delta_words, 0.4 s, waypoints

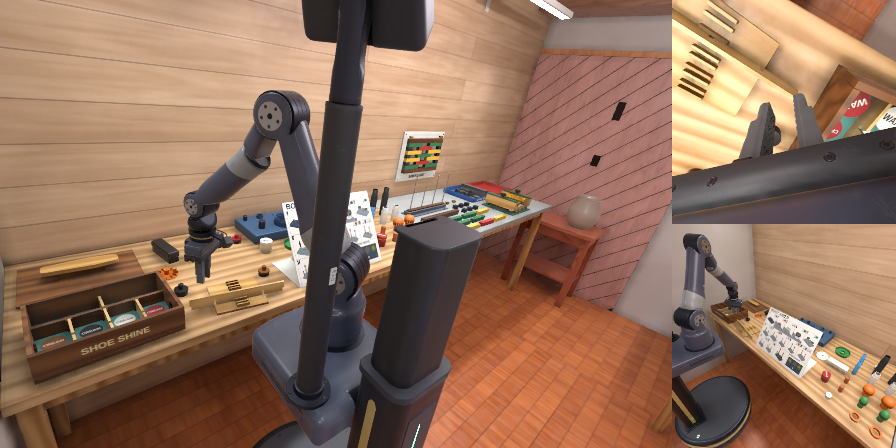R -311 564 837, -1 100 0, -14 0 -99, 22. Base. Camera 688, 5 39 92, 99 -12 0

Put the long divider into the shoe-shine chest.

R right 84 down 4 away 60 tipaway 1 ccw 25 B500500500
